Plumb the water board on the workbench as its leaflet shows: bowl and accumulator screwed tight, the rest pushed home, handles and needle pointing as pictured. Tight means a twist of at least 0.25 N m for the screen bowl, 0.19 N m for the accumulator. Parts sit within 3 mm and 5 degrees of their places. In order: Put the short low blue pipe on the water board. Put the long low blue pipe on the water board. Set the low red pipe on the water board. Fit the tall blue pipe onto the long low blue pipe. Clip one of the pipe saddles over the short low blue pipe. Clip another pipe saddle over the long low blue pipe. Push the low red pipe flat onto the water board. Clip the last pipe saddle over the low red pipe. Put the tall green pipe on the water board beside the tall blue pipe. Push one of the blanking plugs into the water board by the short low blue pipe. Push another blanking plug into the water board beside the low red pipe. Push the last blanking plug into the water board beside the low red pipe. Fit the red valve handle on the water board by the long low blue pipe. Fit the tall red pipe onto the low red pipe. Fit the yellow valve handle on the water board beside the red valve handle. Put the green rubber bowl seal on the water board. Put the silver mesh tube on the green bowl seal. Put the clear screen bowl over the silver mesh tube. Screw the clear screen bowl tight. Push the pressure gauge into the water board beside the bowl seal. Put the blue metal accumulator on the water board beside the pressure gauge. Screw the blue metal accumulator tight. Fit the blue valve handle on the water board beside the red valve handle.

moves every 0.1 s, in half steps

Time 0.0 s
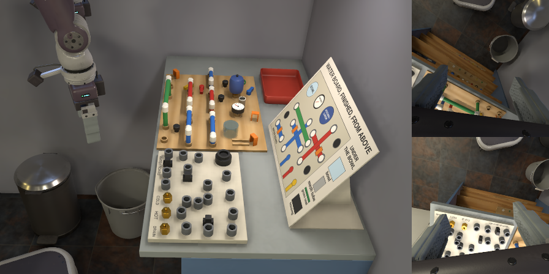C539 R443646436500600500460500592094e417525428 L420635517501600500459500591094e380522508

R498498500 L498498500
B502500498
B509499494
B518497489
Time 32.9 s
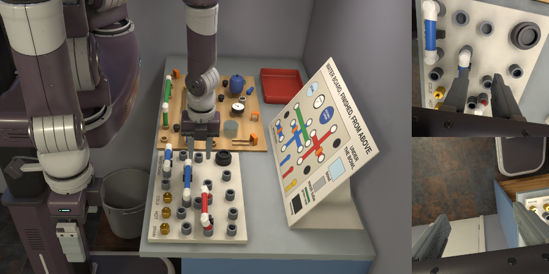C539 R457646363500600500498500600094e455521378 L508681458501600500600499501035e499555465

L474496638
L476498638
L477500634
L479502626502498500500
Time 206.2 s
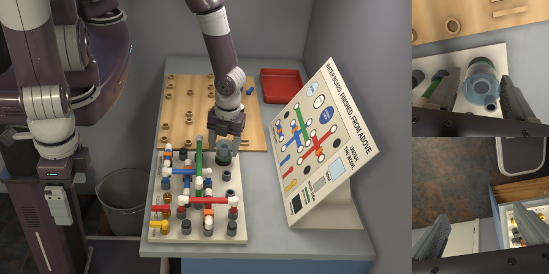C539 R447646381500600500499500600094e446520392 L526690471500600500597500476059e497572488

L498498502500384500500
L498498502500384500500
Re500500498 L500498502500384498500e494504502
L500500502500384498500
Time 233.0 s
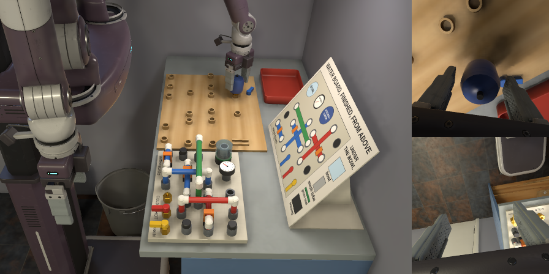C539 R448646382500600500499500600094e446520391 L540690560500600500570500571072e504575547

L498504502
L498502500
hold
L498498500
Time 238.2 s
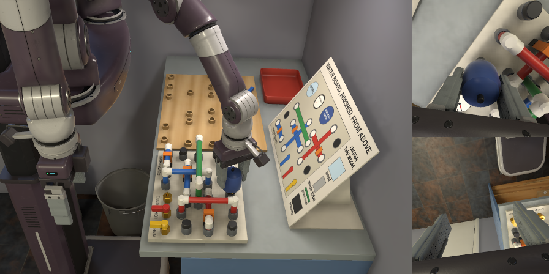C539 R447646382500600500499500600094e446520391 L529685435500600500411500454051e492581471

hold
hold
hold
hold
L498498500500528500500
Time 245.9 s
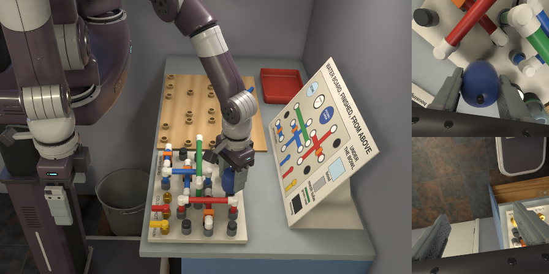C539 R447646381500600500499500600094e446520392 L529685435501600500452501588051e492581470

L498498502500616502500e498508500
L498498502502616502500
L498498502502616502500
L498498502502616502500
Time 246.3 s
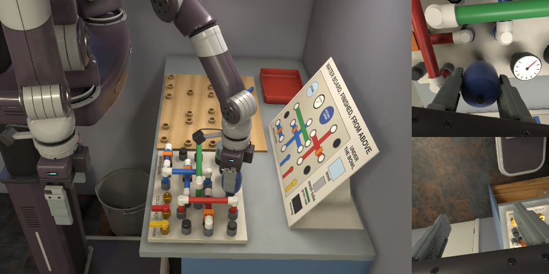C539 R447646382500600500499500600094e446520392 L529685435501600499525500597051e492581471

L498498502502616502500
L498498502502616502500
L498498502502616502500
L498498502502616502500
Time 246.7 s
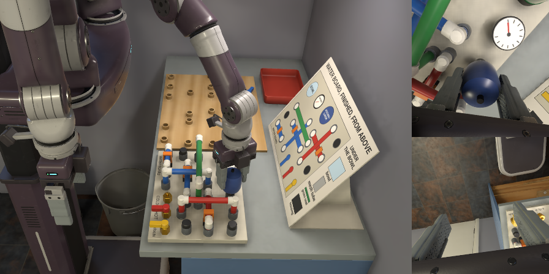C539 R447646381500600500499500600094e446520392 L529685435500600499594500534051e492581471

L498498502502616502500
L498498502502616502500
L498498502502616502500
L498498502500614502500
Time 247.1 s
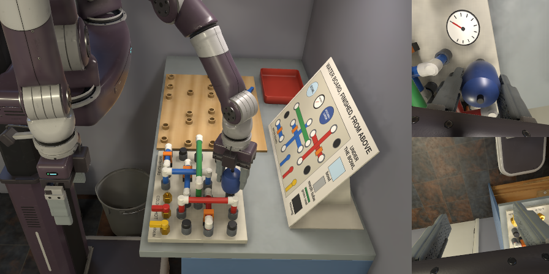C539 R447646381500600500499500600094e446520392 L529685435500600499587499451051e492581471

L498498502500616502500
L498498502502616502500
L498498502502616502500
L498498502502614502500
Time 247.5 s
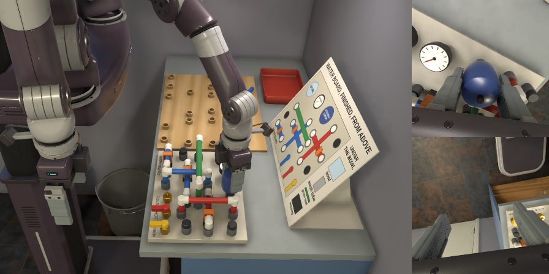C539 R447646381500600500499500600094e446520392 L529685435500600499520499402051e493581471

L498498502502614502500
L498498502502598502500
L498498502502576502500
L498498502502544500500
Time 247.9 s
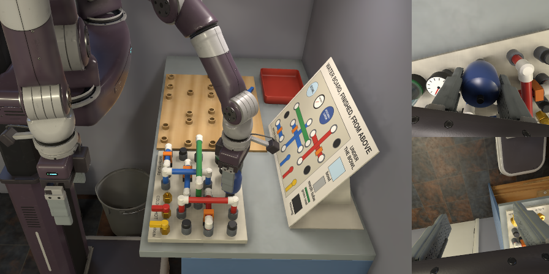C539 R447646381500600500499500600094e446520392 L529685435500600499457500410051e493581471

hold
hold
hold
L498498502502472500514
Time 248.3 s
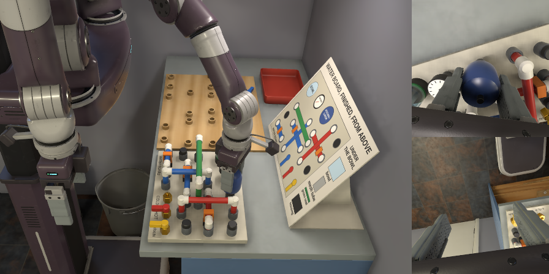C539 R447646381500600500499500600094e446520392 L529685435500600499456500410051e493581471

L498498502502440500511
L498498502502410500500
L498498502500394500500
L498498504500386498500
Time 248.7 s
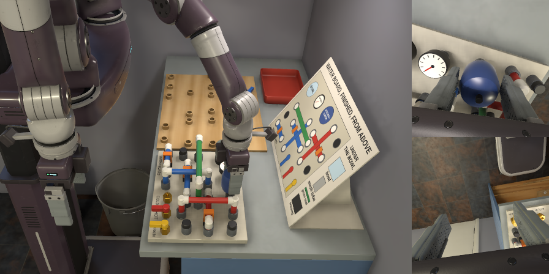C539 R447646381500600500499500600094e446520392 L529685435500600499523499403062e493581471

L498498504502384498500
L498498502502384500500
L498498502500384500500
L498498502500384498500
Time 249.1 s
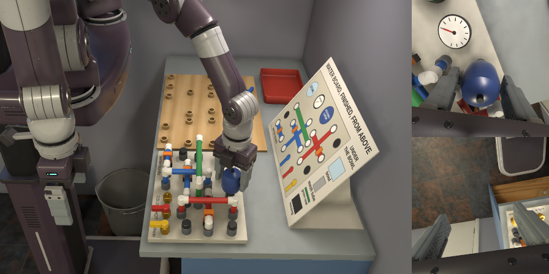C539 R447646381500600500499500600094e446520392 L529685435500600500589500454062e493581471

L498498502500384498500
L498500502500384500500
L498498502500384500500
L498498502500384498500
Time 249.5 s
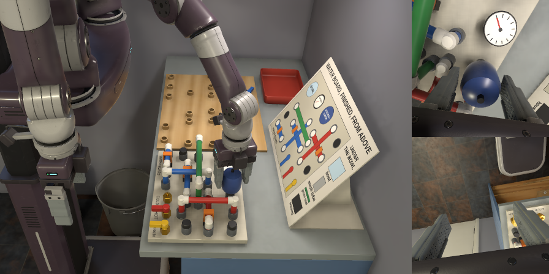C539 R447646381500600500499500600094e446520392 L529685435500600500593500537062e493581471

L498498502500384498500
L498498502500384500500
L500498502500384500500
L500498502500384498500
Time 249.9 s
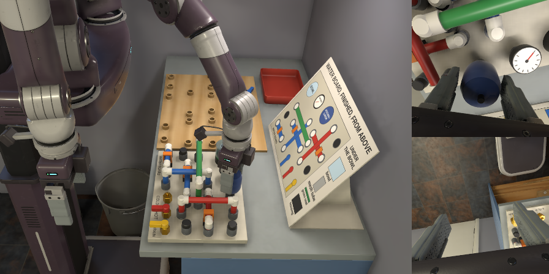C539 R447646381500600500499500600094e446520392 L529685435500600500532500595062e493581471

L498498502500386498500
L498498502500384500500
L498498502500384500500
L498498502500384498500
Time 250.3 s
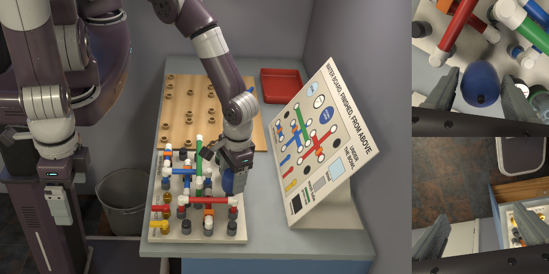C539 R447646381500600500499500600094e446520392 L529685435500600500459499591062e493581470

L498498502500384498500
L498498502500386498500
L498498502500384498500
L498498502500384498500
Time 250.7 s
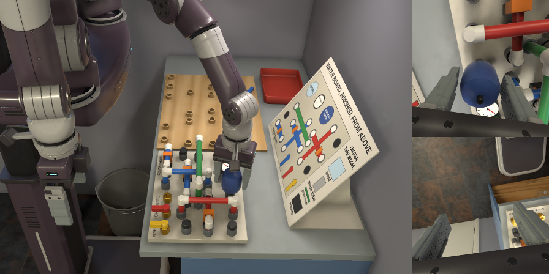C539 R447646381500600500499500600094e446520392 L529685435500600500404500528062e493581470

L498498502500386498500
L500498502500402498500
L498498502500426500500
L498498502500458500500
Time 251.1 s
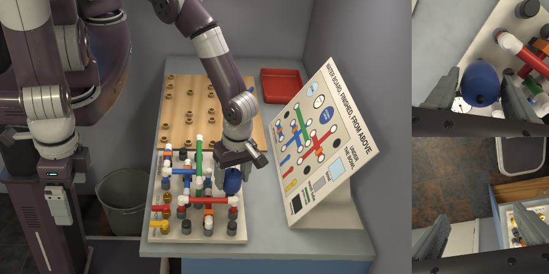C539 R447646381500600500499500600094e446520392 L529685435499600500411500455062e493581470

hold
hold
hold
L498498502500528500460
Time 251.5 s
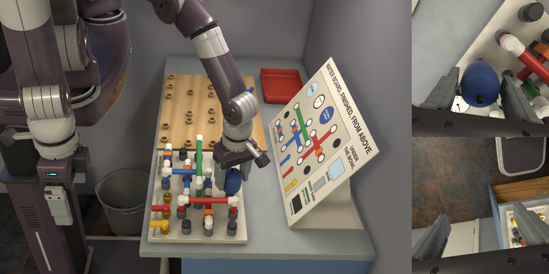C539 R447646381500600500499500600094e446520392 L529685435500600500412500452062e493581470

L498498502498560500460
L498498502498588500490
L498498502500606500490
L498498502500614502490
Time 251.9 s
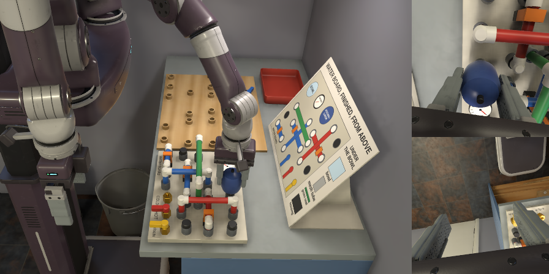C539 R447646381500600500499500600094e446520392 L529685435500600500402500520051e493581470

L498498502500618502500
L498498502500616502500
L498498502500616502500
L498498502500616502500
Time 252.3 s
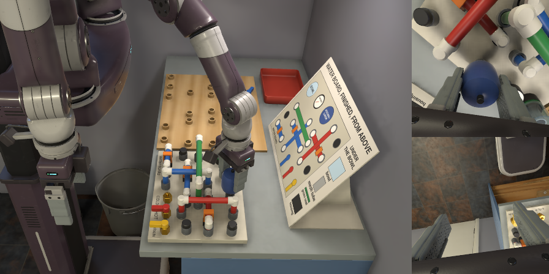C539 R447646381500600500499500600094e446520392 L529685435501600500442501582051e492581470

L498498502502616502500
L498498502502616502500
Re500500496 L498498502502616502500e498510502
L498498502502616502500
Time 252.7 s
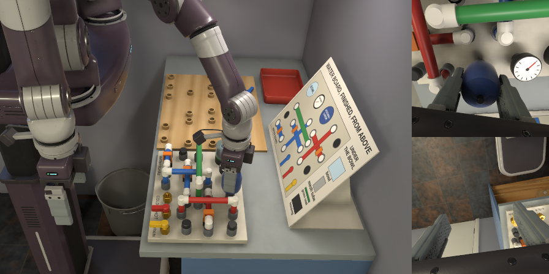C539 R447646381500600500499500600094e446520392 L529686435500600500535500594051e492581471

L498498502502616500500
L498498502500616500500
L498498502500616500500
L498498502500616500500
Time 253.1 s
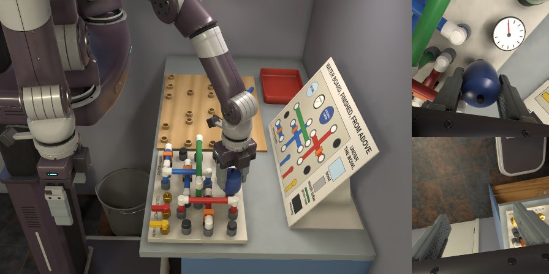C539 R448646381500600500499500600094e446520392 L529686435500600500594500534051e492581471

L498498502500616502500
L498498502500616502500
L498498502500616502500
L498498502500616502500
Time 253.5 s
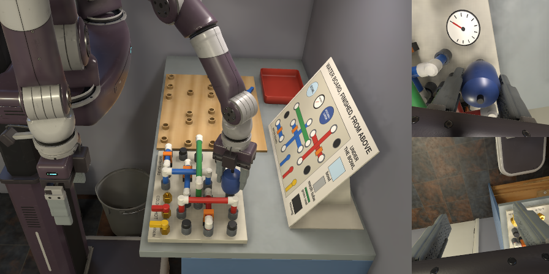C539 R447646381500600500499500600094e446520392 L529686435500600499588499452051e492582471

L498498502502616502500
L498498502502616502500
L498498502502616502500
L498498502502616502500
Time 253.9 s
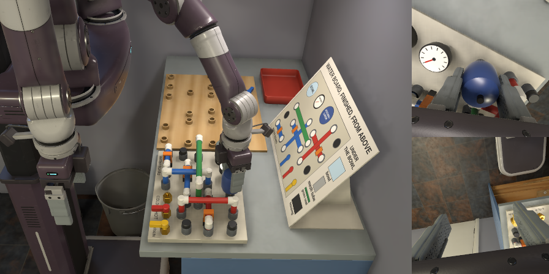C539 R447646381500600500499500600094e446520392 L529686435500600499520499402051e492582471

L498498502502612502500
L498498502502598502500
L498498502502576500500
L498498502500542500500
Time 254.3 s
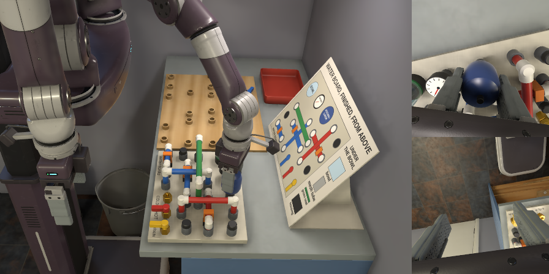C539 R447646381500600500499500600094e446520392 L529686435500600500457499410051e493582471

L498498502500516500500
hold
hold
L498498502500474500514
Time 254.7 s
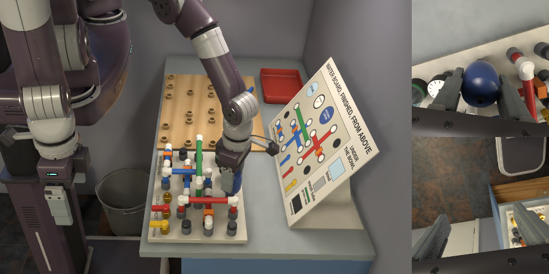C539 R447646381500600500499500600094e446520392 L529686435500600500456499410051e493582471

L498498502500444498512
L498498502502418498500
L498498502500402500500
L498498502500394500500
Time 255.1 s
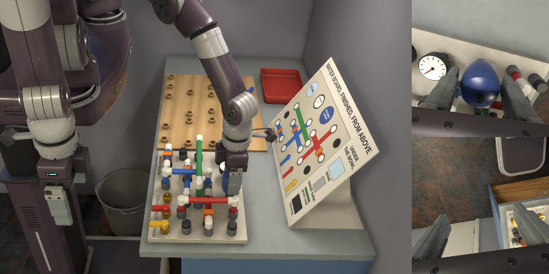C539 R447646381500600500499500600094e446520392 L529686435500600500518500402063e493582471

L498498502500392500500
L498498502500394498500
L498498502500392498500
L498498502500394500500
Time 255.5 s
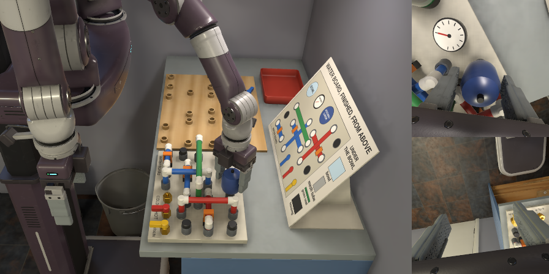C539 R447646381500600500499500600094e446520392 L529686435500600500577499436063e492581471

L498498502500394500500
L500498502502392500500
L498498502500392500500
L498500502500394498500
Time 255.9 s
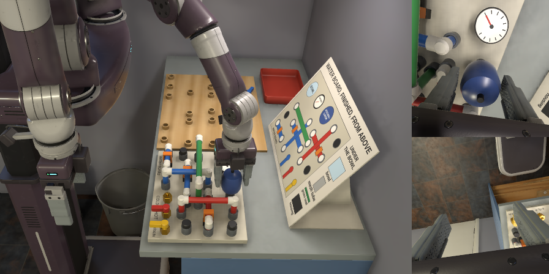C539 R447646381500600500499500600094e446520392 L529686435500600500599500511063e493582471

L498498504500396498500
L498498502500408500500
L498498502500426500500
L498498502500458500500
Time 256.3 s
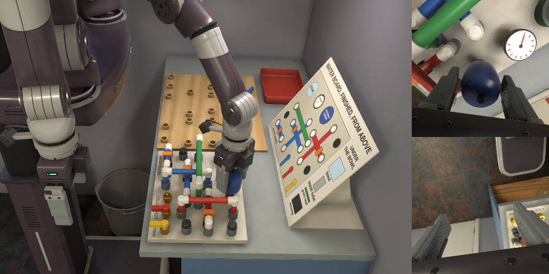C539 R447646381500600500499500600094e446520392 L529686435500600500571500570063e492582471

hold
L500498502500498500500
hold
hold
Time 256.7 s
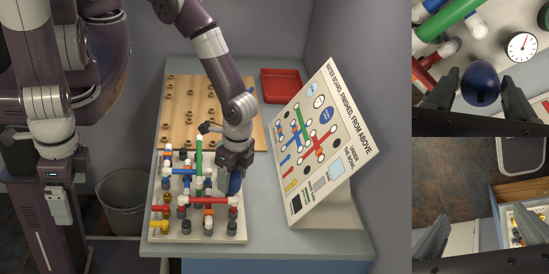C539 R447646381500600500499500600094e446520392 L529686435500600500566500575063e493582471

L498498502500526500460
L498498502500552500460
L498498502500576500460
L498498502500590500490
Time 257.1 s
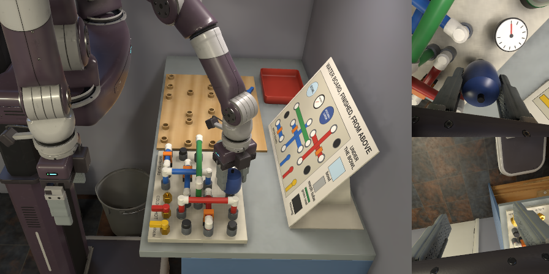C539 R447646381500600500499500600094e446520392 L529686435500600500591499541051e492582470

L498498502500596502490
L498498502500598502490
L498498502500600502500
L498498502500598502500
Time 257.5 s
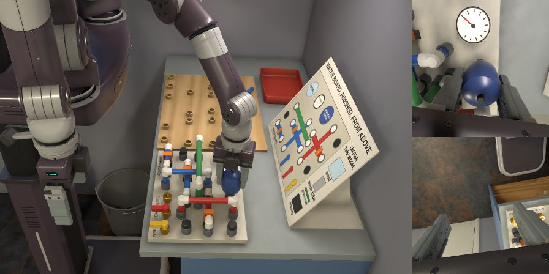C539 R447646381500600500499500600094e446520392 L529686435501600500598499478051e492581470

L498498502500586502500
L498498502500572504500
L498498502500542504500
L498498502500516502500
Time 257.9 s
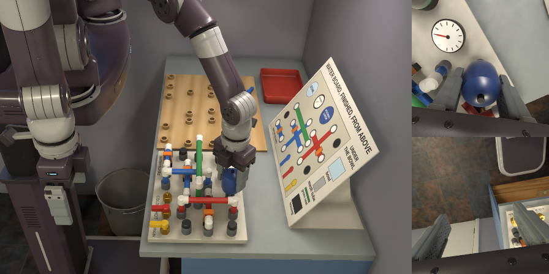C539 R447646381500600500499500600094e446520392 L529686435501600499574499433051e492581471

hold
hold
L498498502502522502500
L498498502502546502500
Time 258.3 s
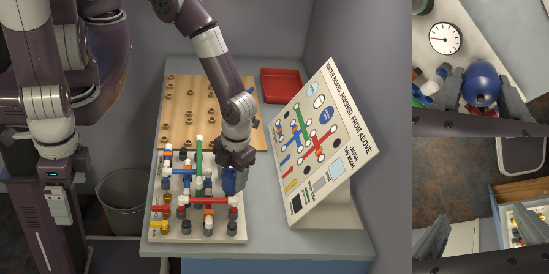C539 R447646381500600500499500600094e446520392 L529686435501600499566499425051e492581471

L498498502502554502500
L498500502502552502500
L498498502502544502500
L498498502502536502500
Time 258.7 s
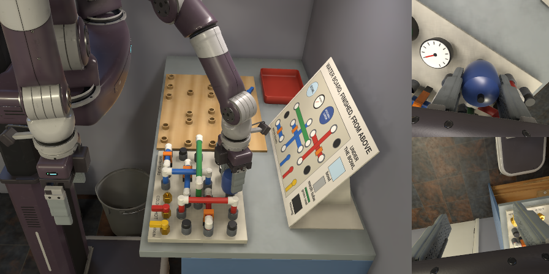C539 R447646381500600500499500600094e446520392 L529686435501600499536499407051e492581471

L498498502502528502500
L498498502502522502500
hold
hold
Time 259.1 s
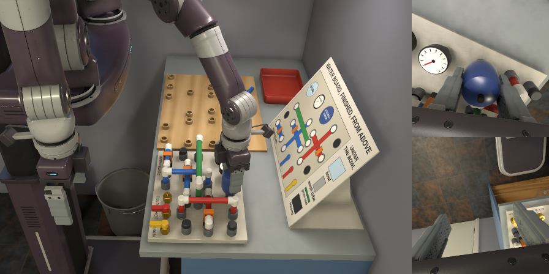C539 R447646381500600500499500600094e446520392 L529686435501600499525499403051e493581471

hold
L498498502502508502500
L498498502502514502500
L498498502502516502500
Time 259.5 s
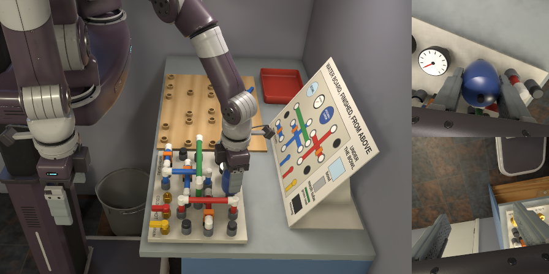C539 R447646381500600500499500600094e446520392 L529686435500600499521499402051e493581471

L498498502502512502500
L498498502502508502500
hold
hold
L498498502502504500514
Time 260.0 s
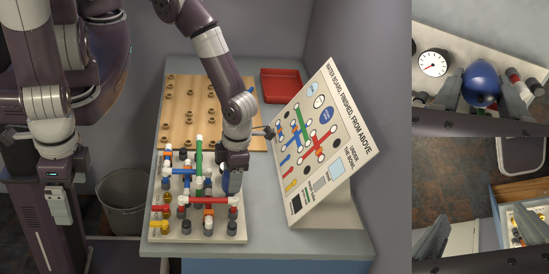C539 R447646381500600500499500600094e446520392 L529686435500600499517499401051e493581471

L498498502502504500511
hold
hold
L500494502
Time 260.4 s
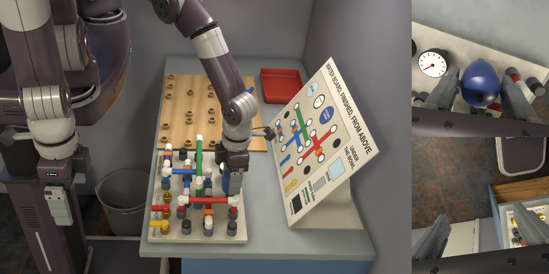C539 R447646381500600500499500600094e446520392 L529686435500600500516500401062e493581471

L500472502
L498446504
L498416510502494500500
L502408522502484502500
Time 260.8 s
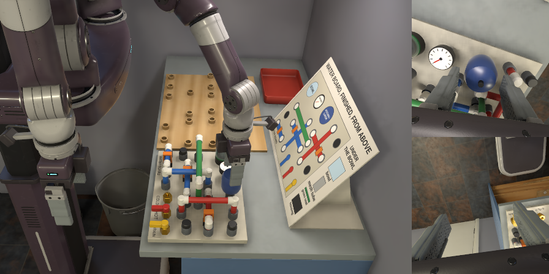C539 R448646381500600500499500600094e446520392 L529675435500600500517500401062e492572472

L507442554502454502500
L513488588502422502500
L517514606502408502500
L519518606500406500500
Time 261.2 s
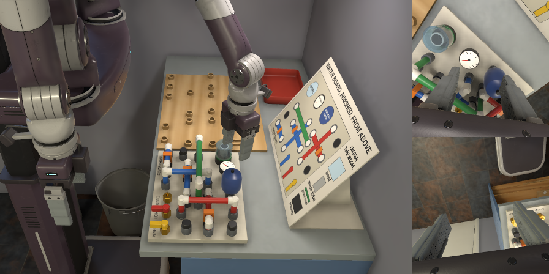C539 R447646381500600500499500600094e446520392 L532670451499600500561501421062e494563481

Re500500496 L519520606500406500500e519498556
L517520606502406500500
L517520606502406500500
L517520606502406500500
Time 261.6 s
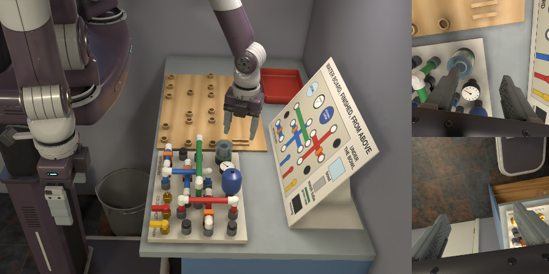C539 R447646381500600500499500600094e446520391 L536674473499600499598501478062e499562493

L517520606502408500500
L517520606502406500500
L519518604502406500500
L517520606502406500500
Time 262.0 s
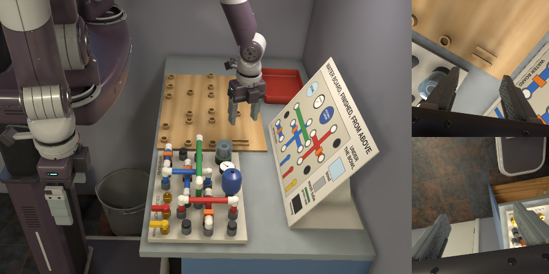C539 R448646381500600500499500600094e446520391 L540678492499600498593502537062e503564506

L517520606502408498500
L517520606502406500500
L519520606502406500500
L519520606502406500500
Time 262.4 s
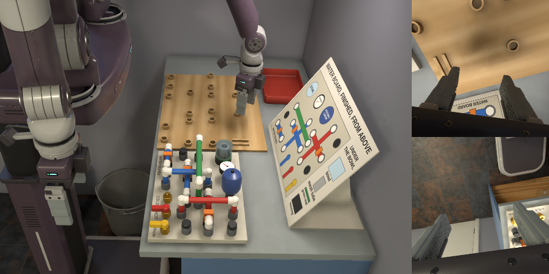C539 R447646381500600500499500600094e446520391 L544683517500600498540502592062e507568520

L519520606502406498500
L519520606502406498500
L517520606502406500500
L517520606502408500500
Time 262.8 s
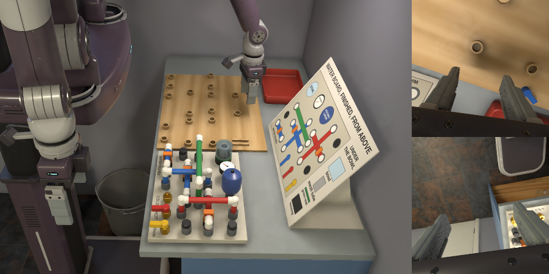C539 R448646382500600500499500600094e446520391 L548688540501600498472502596062e509574535

L517520602504410500500
L517518596504414500500
L513514580502430498500
L509510562502446498500
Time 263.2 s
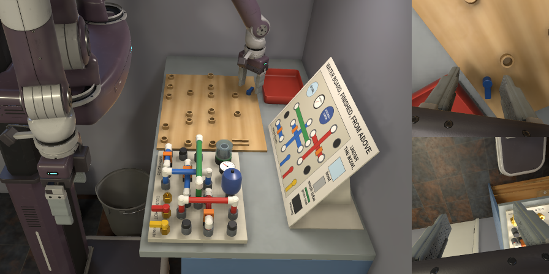C539 R448646382500600500499500600094e446520391 L552691558500600499425501567062e509581546

L506506540502466498500
L502502520502482500500
L500500508502492500500
hold
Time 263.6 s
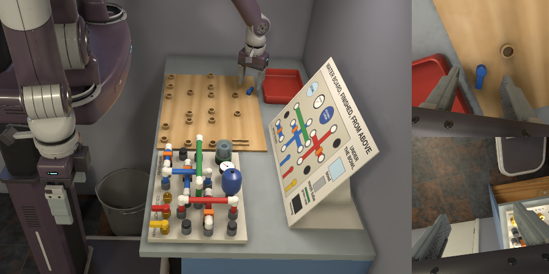C539 R448646382500600500499500600094e446520391 L553693565501600500412501548062e508584549

L500498500500500498500
hold
L498498502
L498500502500500500476
